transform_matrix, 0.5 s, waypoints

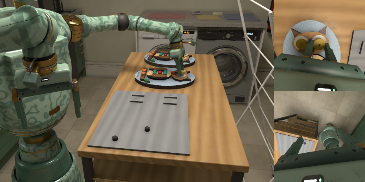R 481 -283 267, 1 0 -100, -65 -76 0, 110. L 490 579 73, 22 1 -97, 9 -100 1, 35. Base. Camera 912 -631 594, -44 77 -45, 87 49 -2
right matrix: 0.764 -0.645 0.005 0.481 -0.645 -0.764 0.000 -0.283 0.004 -0.003 -1.000 0.267; gripper: 0.110
left matrix: 0.971 0.088 0.224 0.490 0.088 -0.996 0.013 0.579 0.224 0.007 -0.974 0.073; gripper: 0.035
base: 0.000 0.000 0.000

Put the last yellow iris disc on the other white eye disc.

right matrix: 0.764 -0.645 0.005 0.481 -0.645 -0.764 0.000 -0.284 0.004 -0.003 -1.000 0.267
left matrix: 0.970 0.088 0.225 0.490 0.088 -0.996 0.013 0.579 0.225 0.007 -0.974 0.061; gripper: 0.025
